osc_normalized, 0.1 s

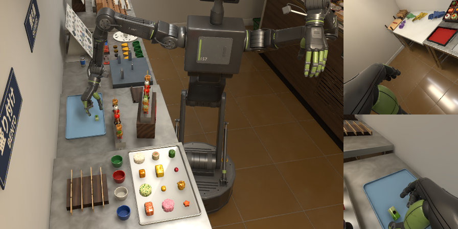R 206 -598 58, 28 31 -91, 76 -65 1, 38, tips 15 10 124, 15 83 125, 6 44 74, -10 40 66, -22 40 59. L 482 288 553, 0 0 -100, -100 0 0, 96, tips 15 12 123, 21 -106 124, 4 -106 125, -13 -107 122, -28 -104 102. Base. Camera 1566 -160 1161, -78 -2 -63, -5 100 3

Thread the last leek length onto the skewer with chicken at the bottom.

[0.000, 0.002, 0.002, 0.002, 0.002, 0.173, 0.20, 0.000, 0.000, 0.000, 0.000, 0.000, 0.000, 0.000, 0.000, 0.000, 0.000, 0.000, 0.000, 0.000, 0.000, 0.000, 0.000, 0.000, 0.000, 0.000, 0.000, 0.000, -1.00, 0.000, 0.000, 0.000, 0.000, 0.000, 0.000, 0.000, 0.000, 0.000, 0.000, 0.000, 0.000, 0.000, 0.000, 0.000, 0.000, 0.000, 0.000]
